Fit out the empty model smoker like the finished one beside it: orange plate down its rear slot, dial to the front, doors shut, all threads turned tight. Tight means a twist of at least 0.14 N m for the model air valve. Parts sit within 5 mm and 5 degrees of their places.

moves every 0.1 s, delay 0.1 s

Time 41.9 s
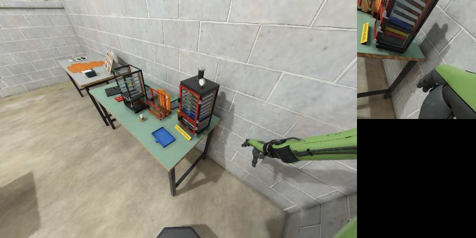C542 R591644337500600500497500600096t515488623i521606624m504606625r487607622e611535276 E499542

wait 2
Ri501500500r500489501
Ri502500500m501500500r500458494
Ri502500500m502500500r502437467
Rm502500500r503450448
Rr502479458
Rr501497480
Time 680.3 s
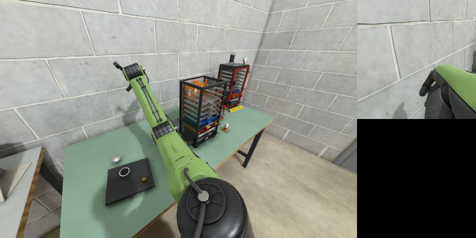C531 R430557424444574537538484591029t516517607i516577608m506543574r490540566e483579345 E436532

R526546515490508493500
R528545514491508493500
R530544512491508493500
R532543510491508493500
R534542509491509493500
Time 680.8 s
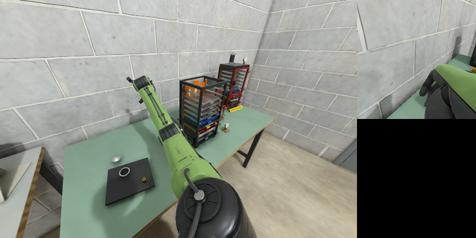C531 R444580432458586530549494587029t516517607i516577608m506543574r490540566e489582346 E436532

R535542508491509493500
R537541506491509493500
R538539505491509493500
R540538503492509492500
R541536501492509492500
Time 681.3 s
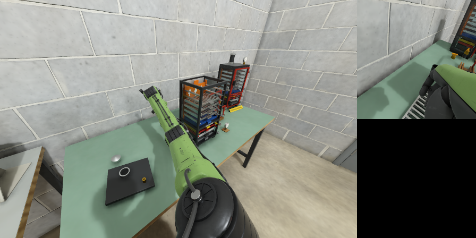C531 R462602436474594521562500578029t516517607i516577608m506543574r490540566e496585347 E436532

R542535499492510493500
R544532499492510493500
R544530497493510493500
R542527496493509493500
R534520496495508494500
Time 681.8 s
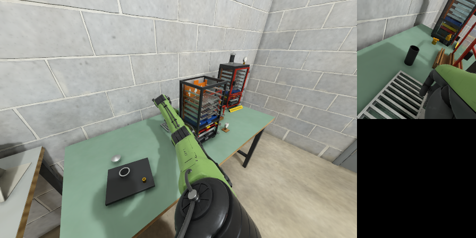C531 R484620436489599510575501567029t516517607i516577608m506543574r490540566e503587348 E436532

R524514496496505496500
R513507497498503498500
R506503498
hold
hold
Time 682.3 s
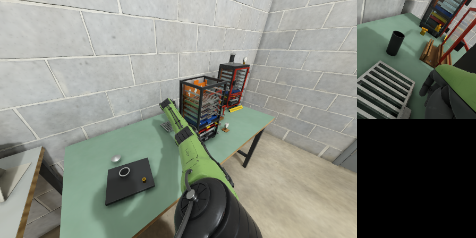C531 R496626434496600505580500560029t516517607i516577608m506543574r490540566e506587348 E436532

R500499500500500500500
hold
R500501500
R499507500501500500500
R498514501
R498519502502500501500
R499520502
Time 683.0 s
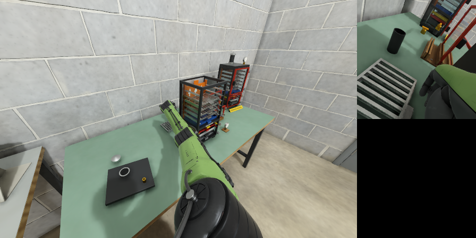C531 R495630435495600506580500560029t516517607i516577608m506543574r490540566e506588348 E436532

R499520501
R499518500501500501500
R499511500
R500504500
hold
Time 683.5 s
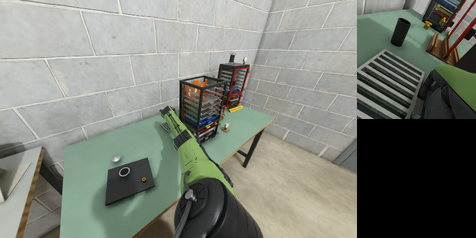C531 R495638435494600508580500560029t516517607i516577608m506543574r490540566e505591346 E436532

hold
Rt500505500i500495500
hold
Ri500495500
Rt501503500i501495500
Ri501495500
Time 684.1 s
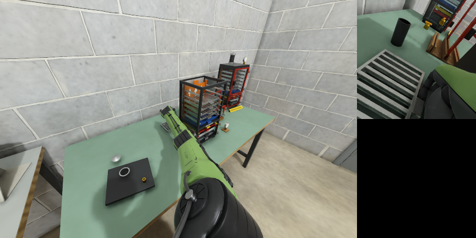C531 R495638435494600508580500560021t516522607i517572608m506543574r490540566e505591346 E436532

Ri500495500
Rt500503500i500495500
Rt500503500i500501500
Rt500501500i500499500
Rt500505498i501493497m500500499r500500499
Rt501511496i503486494m500500497r500500497
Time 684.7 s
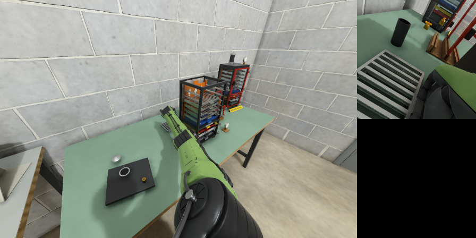C531 R495638435494600508580500560016t517525607i517567608m506543574r490540566e505591346 E436532

Rt501516494i503483492
Ri503484492m500500497r500500497
Rt502518493i503483491m500500497r500500497
Rm500500497
Rm500500497r500500497
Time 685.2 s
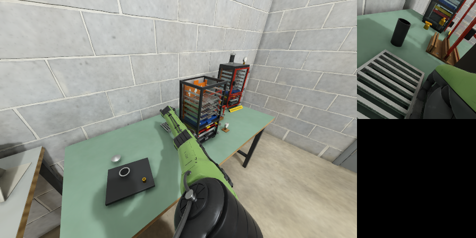C531 R495638435494600508580500560014t517525607i517566608m507543569r490540561e505590347 E436532

hold
Rm500500497r500501497
hold
hold
Rm500501498r500501499
hold
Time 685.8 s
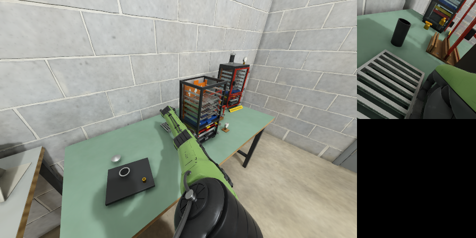C531 R495638435494600508580500560015t517526607i517566608m507544564r490541557e505590347 E436532

hold
Rr500497501
hold
Rr500497501
Rr500498501
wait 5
R499492501
R498484503501500501500
R497477504502500501500
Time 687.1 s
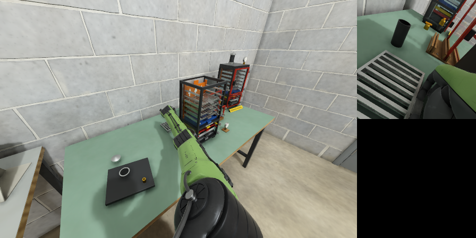C532 R495636436494599508580500560015t517525607i517566608m507545563r490538559e505590346 E436532

R497476503503500501500
R497476504503500501500
R496477506504500503500
R494475508505500504500
R492473510507500505500
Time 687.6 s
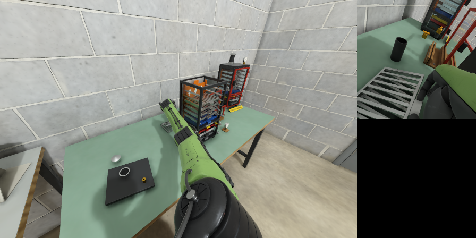C532 R493625438490599513580500560015t518525608i517565608m507545563r490538559e505587348 E436532

R492471511508500506500
R492471510508500506500
R493469509507500505500
R494467507507500505500
R496470505506500504500
